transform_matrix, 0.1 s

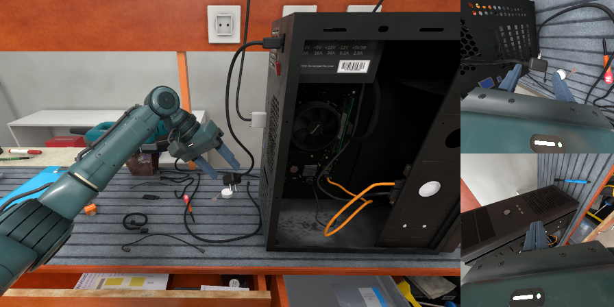R 356 -566 1197, 80 37 -47, -43 -20 -88, 0. L 567 16 1078, 1 -61 -79, 32 75 -58, 62. Base. Head 0 29. Camera 120 0 1365, 88 0 -48, 0 -100 0
right matrix: 0.422 -0.426 0.800 0.356 -0.907 -0.196 0.373 -0.566 -0.002 -0.883 -0.469 1.197; gripper: 0.000
left matrix: -0.949 0.316 0.013 0.567 0.242 0.752 -0.613 0.016 -0.204 -0.578 -0.790 1.078; gripper: 0.062
base: 0.000 0.000 0.000
head: 0.001 0.498

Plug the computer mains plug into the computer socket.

right gripper: 0.005
left matrix: -0.949 0.315 0.014 0.567 0.241 0.752 -0.613 0.010 -0.204 -0.579 -0.790 1.070
